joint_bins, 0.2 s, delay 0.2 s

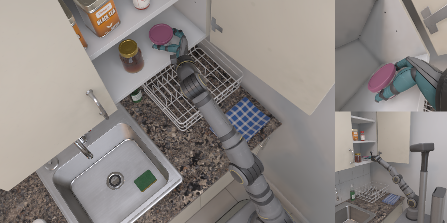R joints 5 37 9 24 142 -43 -65, 704 -69 1467, 95 26 -15, 26 -96 -4, 70, tips 13 -4 105, 18 78 107, 4 79 106. Torso joints 594. Camera 125 277 2341, 38 -20 -91, -63 -77 -9

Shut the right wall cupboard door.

128 128 128 128 128 128 128 243 128 129 128 128 131 128 128 133 128 128
